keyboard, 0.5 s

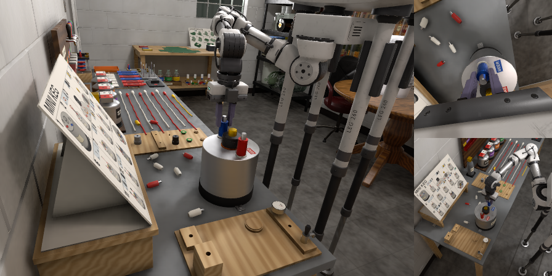R 75 307 759, 0 100 0, 96 0 29, 26. Base. Camera 518, 3 43 90, 100 -7 0

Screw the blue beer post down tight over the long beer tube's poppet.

> q1 z15
